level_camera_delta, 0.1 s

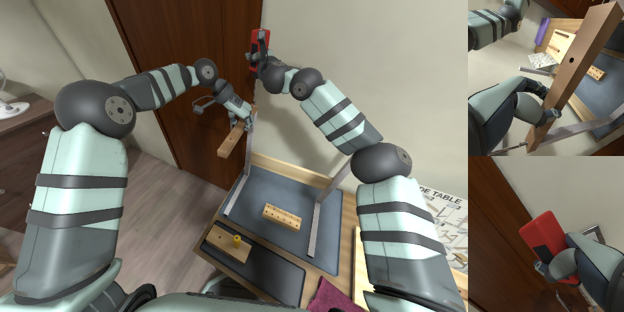R 52 161 592, -69 10 71, 72 -4 70, 6, tips 17 28 100, 18 50 102, 4 43 101, -10 50 101. L 28 336 444, 13 95 27, -91 1 42, 23, tips 14 -19 104, 21 -54 105, 7 -54 105, -8 -36 47. Base. Head 6 48. Camera 823, 0 74 67, 100 0 0

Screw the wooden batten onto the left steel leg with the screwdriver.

R500499499500500500494t504534481i498479491m499497499r500494498 L501497498500500500485t506452471i495526487m497524487r500500500 B500500500
